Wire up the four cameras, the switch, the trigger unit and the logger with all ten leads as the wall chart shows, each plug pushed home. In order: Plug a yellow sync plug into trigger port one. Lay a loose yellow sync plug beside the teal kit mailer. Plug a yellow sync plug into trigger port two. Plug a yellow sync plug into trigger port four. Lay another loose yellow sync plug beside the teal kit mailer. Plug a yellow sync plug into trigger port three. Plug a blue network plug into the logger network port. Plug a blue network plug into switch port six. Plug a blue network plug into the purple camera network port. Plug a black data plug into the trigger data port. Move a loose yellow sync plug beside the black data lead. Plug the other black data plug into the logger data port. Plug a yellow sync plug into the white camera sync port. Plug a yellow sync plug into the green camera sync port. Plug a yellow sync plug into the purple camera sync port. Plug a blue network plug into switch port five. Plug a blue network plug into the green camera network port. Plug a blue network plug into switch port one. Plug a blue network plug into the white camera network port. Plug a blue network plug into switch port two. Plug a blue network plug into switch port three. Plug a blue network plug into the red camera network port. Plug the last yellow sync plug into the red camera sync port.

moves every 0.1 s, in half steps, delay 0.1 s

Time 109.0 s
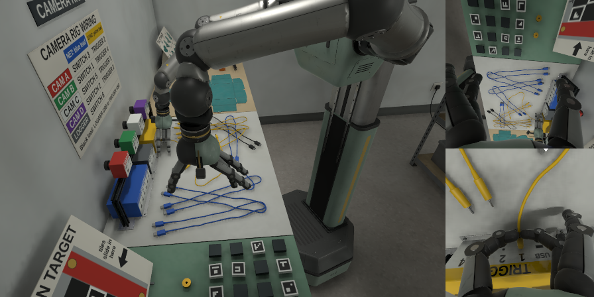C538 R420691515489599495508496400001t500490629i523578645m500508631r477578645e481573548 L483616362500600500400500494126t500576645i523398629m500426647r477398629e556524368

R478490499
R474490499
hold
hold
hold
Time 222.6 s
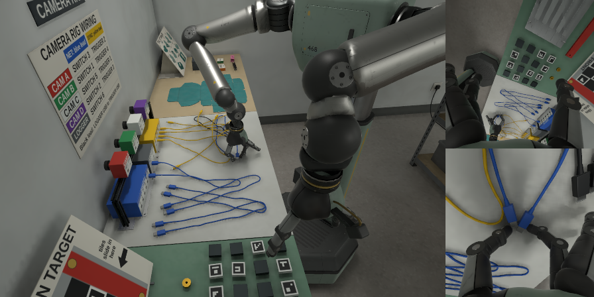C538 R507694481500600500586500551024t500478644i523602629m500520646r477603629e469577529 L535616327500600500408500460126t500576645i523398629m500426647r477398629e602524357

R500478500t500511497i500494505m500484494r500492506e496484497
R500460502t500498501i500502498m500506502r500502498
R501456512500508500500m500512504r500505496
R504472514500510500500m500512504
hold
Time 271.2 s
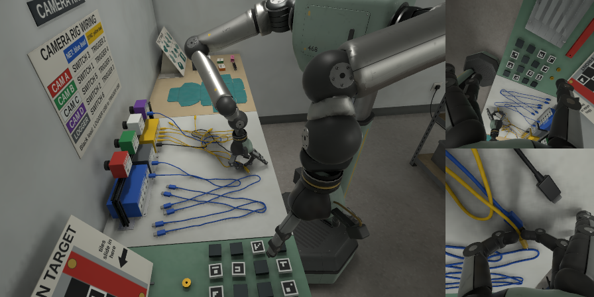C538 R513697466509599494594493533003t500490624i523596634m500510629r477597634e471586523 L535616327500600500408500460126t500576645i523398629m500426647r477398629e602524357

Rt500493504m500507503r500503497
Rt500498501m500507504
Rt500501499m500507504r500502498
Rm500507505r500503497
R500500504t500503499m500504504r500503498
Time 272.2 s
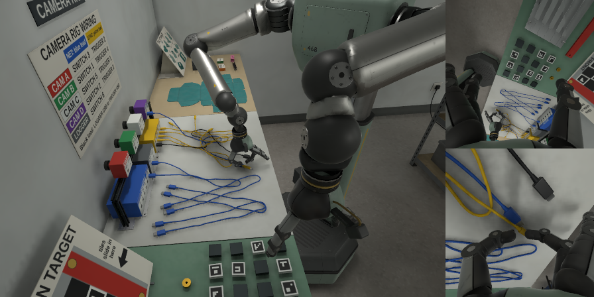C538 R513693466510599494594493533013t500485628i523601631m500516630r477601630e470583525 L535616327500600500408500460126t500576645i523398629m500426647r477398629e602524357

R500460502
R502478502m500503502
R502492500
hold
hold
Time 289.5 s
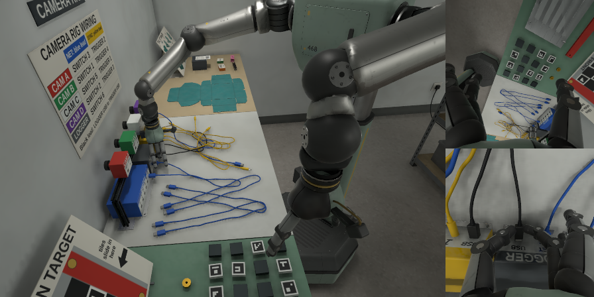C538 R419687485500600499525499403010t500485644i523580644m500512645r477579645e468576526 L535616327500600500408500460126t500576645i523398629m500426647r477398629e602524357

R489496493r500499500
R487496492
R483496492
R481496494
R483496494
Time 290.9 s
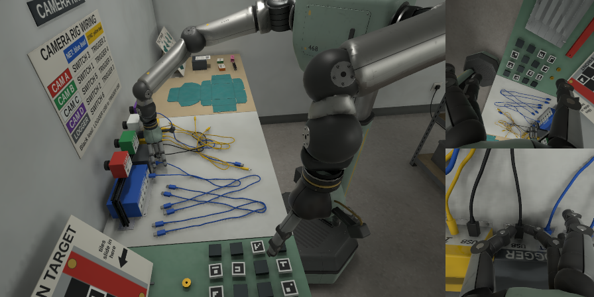C538 R418687485501600500524499403009t500485643i523578645m500512645r477578645e468577523 L535616327500600500408500460126t500576645i523398629m500426647r477398629e601524357

hold
hold
hold
hold
R493498495 L508504515500492500500t500498500m500502500
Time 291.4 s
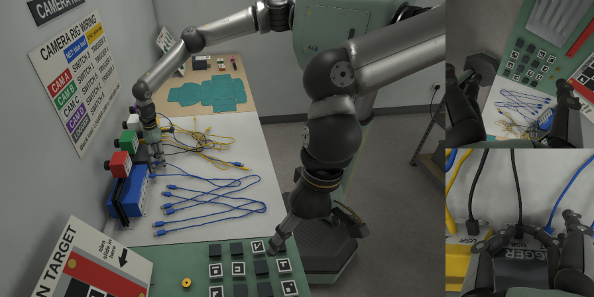C538 R417688484500600499524499403009t500485643i523578645m500512645r477578645e468577522 L535616327500600500408500460126t500576645i523398629m500426647r477398629e602524357

R498500496t500518492m500472485 L516508530500482500500t500495500m500505500
R500498496t500506498m500490496 L526512543500474500500t500492500m500508500
R501498496t500499500m500500501 L531516551500468500500t500490500m500510500
Rm500501500 L533518554500464500500t500490500m500510500
R502496498m500499500 L533518556502464500500t500491500m500510500
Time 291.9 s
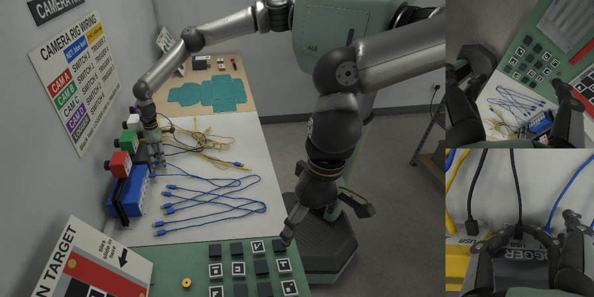C538 R417688484500600499524499403013t500483644i523578645m500514646r477578645e468577524 L540619337500600500419500441111t500566645i523398629m500437647r477398629e609525354

R512480500m500500499 L533516556502466500500t500493500m500510500
R524460501500498500500t500500499m500501499e495470527 L533518556500466500500t500494500m500511500
R544446499500496500500t500497499i500502499m500505499r500502499 L535516556500464500500t500494499m500511500e523508493
R558442495500492500500t500491501i500513493m500510501r500512494 L535516556502464502500t500493499m500511500e521510493
R547452492500480500500t500487501i500518489m500513501r500514492 L533516556502466502500t500492499m500511500e517512494
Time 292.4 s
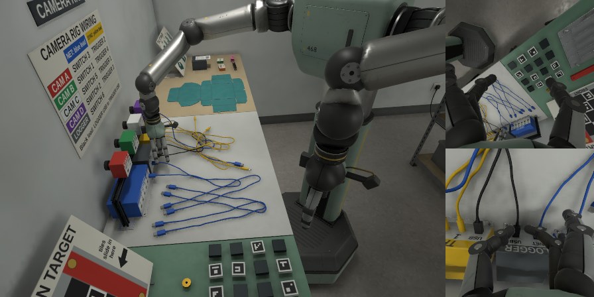C538 R424679484499600499527499404018t500481643i523579645m500517645r477579644e468571531 L549624352500600499443500418085t500555645i523398629m500453647r477398629e619528351

R529468490500468500500t500486501i500518488m500514501r500514492 L533518554502466500500t500492500m500511500
R518470486500462498500t500486501i500512491m500513501r500513491 L528518549502468500500t500491500m500512500
R518468484500462498500t500486500i500508494m500513500r500510492 L525514541500474500500t500491500m500512500
R520464483500464500500t500486500m500512500r500507494 L520508532500480500500t500491500m500512500
R524464485500462500500t500487500i500502498m500512500 L517506524502486500500t500491500m500512500
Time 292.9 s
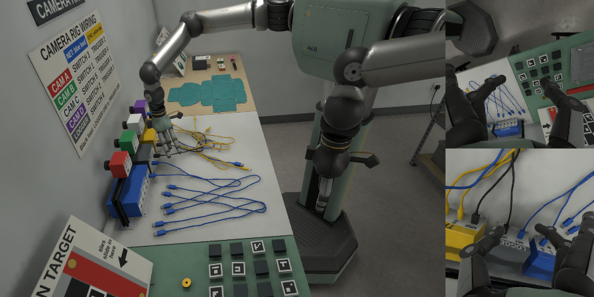C538 R431670480500600498554498416056t500462645i523601630m500536646r477599632e468565536 L556628365500600499469499405056t500544645i523398629m500470647r477398629e624532349

R524464483500462500500t500487500m500512500 L510504513502492500500t500490500m500512500
R522464483500462500500t500487500i500501499m500512500 Lt500489500m500508500
R520464481500462500500t500487500i500504496m500512500 Lt500489500m500506500
R520464483500462500500t500487500i500504496m500512500 L502498500t500488500m500505500
R524464483500462500500t500488500m500511500 Lt500488500
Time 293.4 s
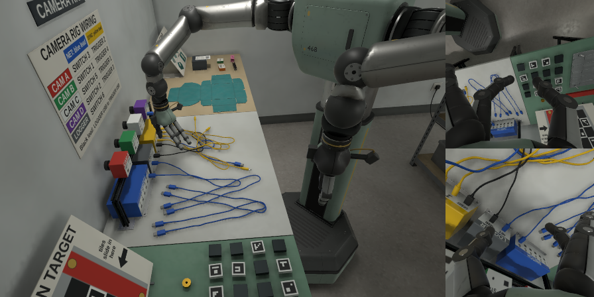C538 R436662476501600498578499438089t500446645i523600631m500553647r477602629e467561537 L557629368500600500474500403031t500532645i523398629m500483647r477398629e624533349

R522464483500464500500t500490500i500502498m500511500 Lt500487500
R522466483500464500500t500488500m500511500 Lt500496499i500500501m500506498r500500501
R522466483500462500500m500511500e496470482 Lt500490496i500503503m500518492r500503503e494502501
R522464483502462500500e496460480 Lt500497500i500499500m500499500r500499500
R522462481500462502500t500495500e498462482 Lt500497500i500499500m500500499r500499500
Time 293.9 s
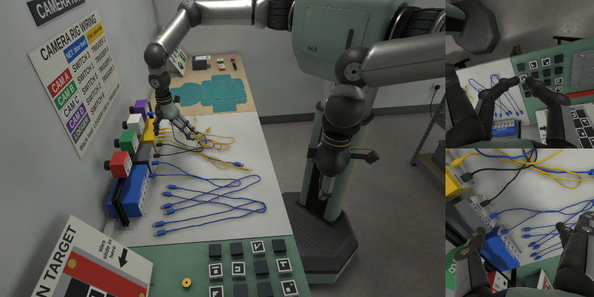C538 R442652471501600499596499473126t500428645i523600632m500573647r477602629e467556536 L557629368500600500474500404003t500517644i523399630m500496643r477399630e624533349

R524466483500462500500e498466486 Lt500500502i500499499m500490504r500499499
R522466483500464500500e500470480 Lt500500501m500494502
R522464483500464500500
R522464483500462500500e500476486
R522464483500462500500e502466482
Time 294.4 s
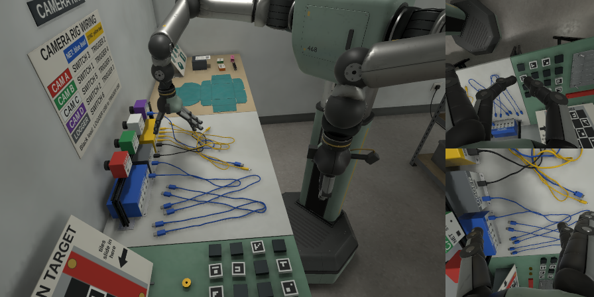C538 R447642466501600499600499508126t500424645i523600632m500574647r477602629e467547533 L557629368500600500474500404011t500516645i523398629m500487646r477398629e624533349

R522464483500462500500e502470482 L502500502
R522464483500462500500e502476484
R522466483500462500500
R522466485500462502500
R522464485500464500500
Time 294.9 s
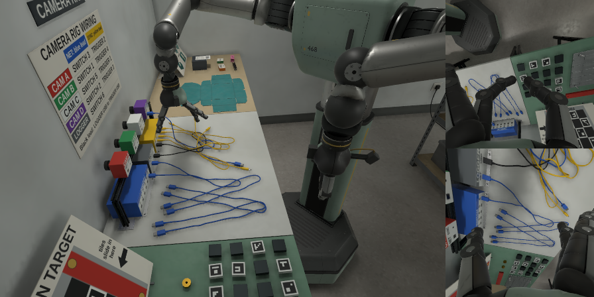C538 R452634462501600500592499540126t500424645i523600632m500574647r477602629e468539530 L557629368500600500474500404012t500516645i523398629m500486646r477398629e624533349

R522464483500464500500e505466479
R522464483500462500500e507460479
R522464483500462500500e507466479
R522466483500462500500
R522466483500462500500
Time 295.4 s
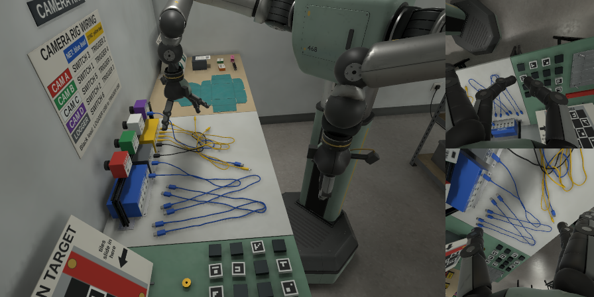C538 R457625457501600500572500569126t500424645i523600632m500574647r477602629e469531526 L557629368500600500474500404012t500516645i523398629m500486646r477398629e624533349

R520466485500464500500
R520468485500466500500
R519470488500470500500
R515478492500478500500e506480487
R509484495500484500500e507480489
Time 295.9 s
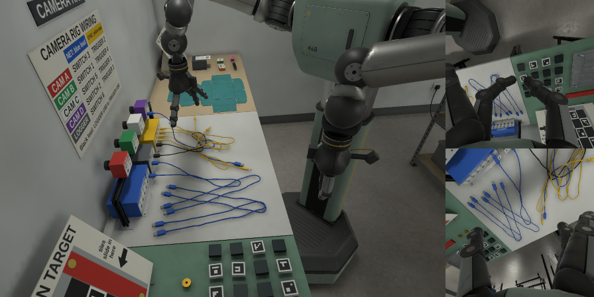C538 R463616452501600500543500590126t500424645i523599632m500574647r477602629e471526523 L557629368500600500474500404012t500516645i523398629m500486646r477398629e624533349

R506490497e505488491
R504496500500498500500
hold
hold
R500500502 Lm500499500
Lt500508503m500491503
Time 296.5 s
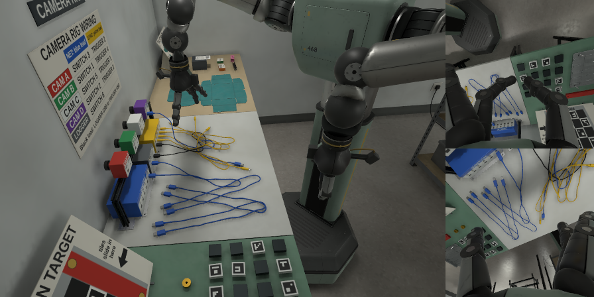C538 R463614451501600500539499592126t500424645i523599632m500574647r477602629e472523522 L557629368500600500474500404012t500516645i523398629m500486646r477398629e624533349

Ri500504496 Lt500525506m500472506
Lt500543504m500454503
Ri500503497 Lt500550498m500451497
Lt500537495m500466494
Ri500502498 Lt500522495
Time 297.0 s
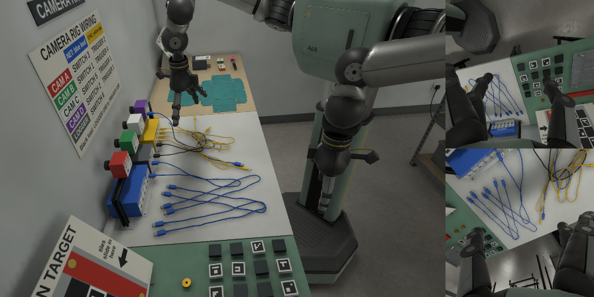C538 R463615451501600500539500592126t500424645i523600632m500574647r477602629e472523522 L557629368500600500474500404091t500552651i523398629m500443652r477398629e624533349

Lt500513496
hold
Lt500503498
Ri500503498 B501500496
B503500488
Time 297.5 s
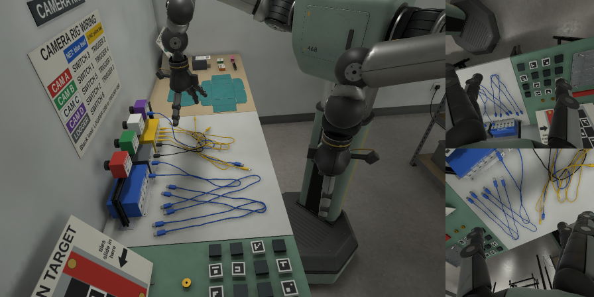C538 R463615451501600500539500592126t500424645i523598633m500574647r477602629e472523522 L557629368500600500474500404126t500576645i523398629m500427647r477398629e624533349

Ri500504496 B506499480
B509499472
B511499463
B513499456
B515498449
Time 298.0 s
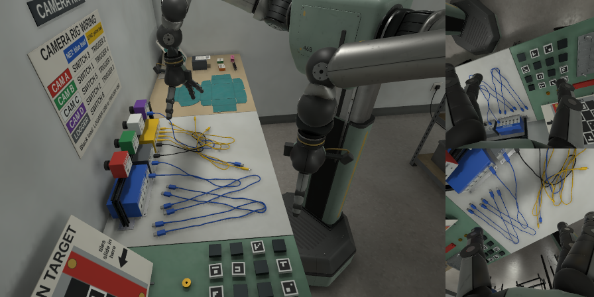C538 R457615464501600500548499588126t500424645i523602629m500574647r477602629e473523531 L542629370500600501464500407126t500575645i523398629m500427647r477398629e609533345

B517497442
B518497437
B520497432
B521497428
B523497423
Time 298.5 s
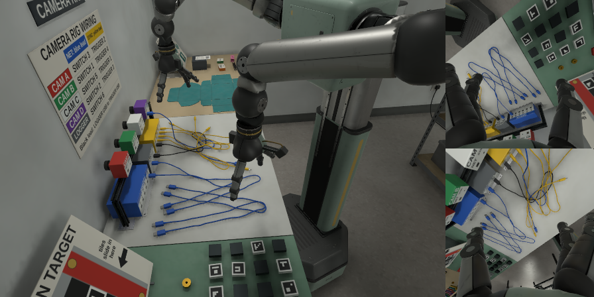C538 R447615494501600500567500574126t500424645i523602629m500574647r477602629e478523555 L508629384500600501443500418126t500576645i523398629m500427647r477398629e570533343

B523497420
B524496419
B524496419
B524496418
B524496417
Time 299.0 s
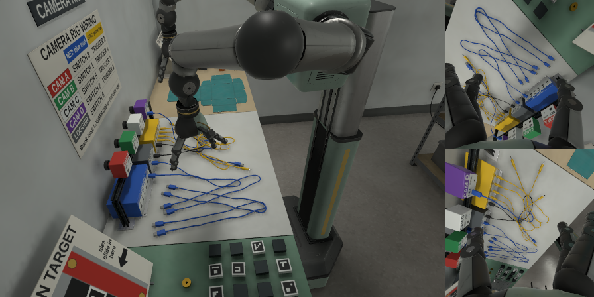C538 R444615530501600500585499553126t500424645i523602629m500574647r477602629e492523583 L473629408500600501423501436126t500576645i523398629m500427647r477398629e517533354

B523496420
B522496423
B522497426
B521497430
B519497434
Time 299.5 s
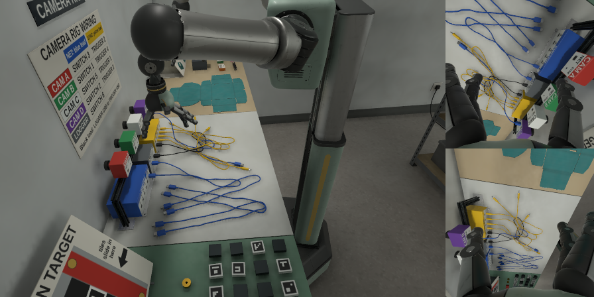C538 R455615574501600499597500523126t500424645i523602629m500574647r477602629e515523606 L443629448500600500407500464126t500576645i523398629m500427647r477398629e471533380

B517498441
B515498446
B513498454
B512498461
B510499469
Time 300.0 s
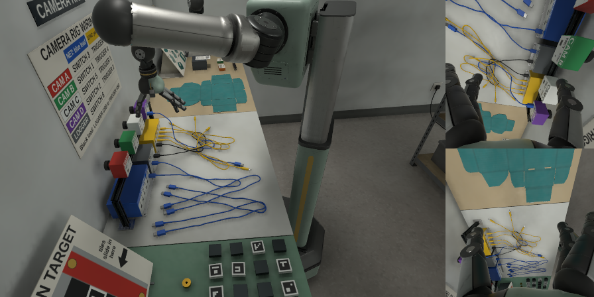C538 R468615598500600499600500503126t500424645i523602629m500574647r477602629e535523618 L431629478500600500401500484126t500576645i523398629m500427647r477398629e443533407

B507500477
R501498496 B504500485
hold
hold
hold
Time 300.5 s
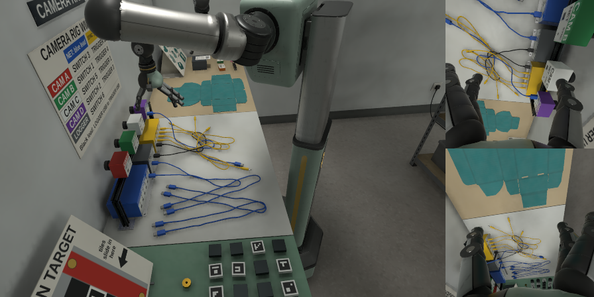C538 R473615605500600499600500497126t500424645i523602629m500574647r477602629e543523622 L428629487500600500400500490126t500576645i523398629m500427647r477398629e434533417

hold
hold
L514516516502506500500t500498500m500501500
L528536533504512498500t500494500m500505500
L540552545505518495500t500491500m500508500
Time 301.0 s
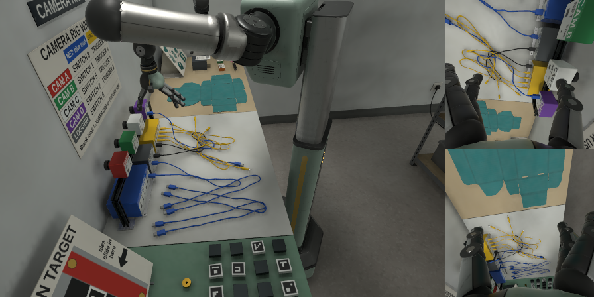C538 R473614604501600499600499497126t500424645i523602629m500574647r477602629e542523621 L430632489501600501400501493126t500574645i523398629m500427647r477398629e434533418

L545562555507522495500t500490500m500510500
L548566559507524495500t500490500m500510500
L550566560507524495500t500491500m500510500e486538564
L550568560507524495500t500493500m500510500e488540564
L550568560510524497500t500494500m500511500e492544562
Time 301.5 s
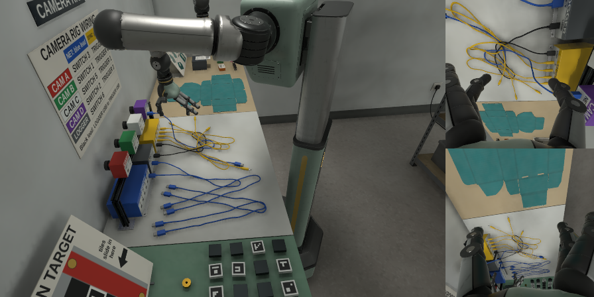C538 R473615604500600500600499497126t500424645i523602629m500574647r477602629e542523621 L443649505507600506401506514099t500560645i523398629m500443647r477398629e430543433

L550568560510522497500t500494500m500511500
L550568558507522495500t500493500m500511496
L550568560507524495500t500492499m500511491
L548566561509524495500t500492500m500510488
L548566559509524495500t500491497m500510488
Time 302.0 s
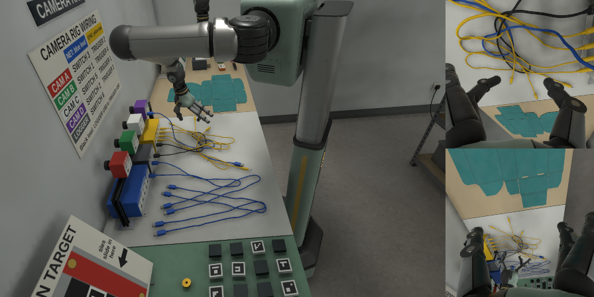C538 R473615604500600499600500497126t500424645i523602629m500574647r477602629e542523622 L456668522513598511407509536072t500551645i523398629m500462641r477398629e429556451

L547564557509522495500t500491494m500509492
L545560553508520497500t500491491m500510496
L540554545506518497500t500491488m500510498
L529540535506514497500t500491489m500510500e517526540
L519526524506510497500t500491493m500510500
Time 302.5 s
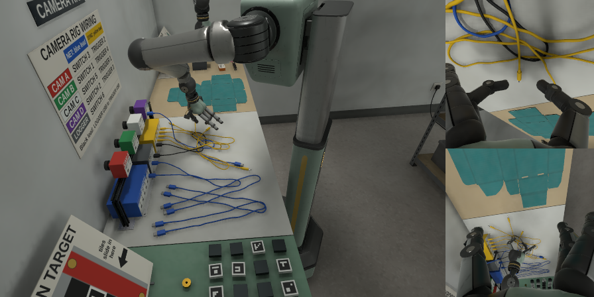C538 R473615605500600499600500497126t500424645i523602629m500574647r477602629e542523622 L468685537520597514416510554042t500536634i523398629m500477631r477398629e434570467

L509510511t500492497m500505500
L504502500t500493499m500505499
Lt500494500m500503500
Lt500493500
Lt500491500
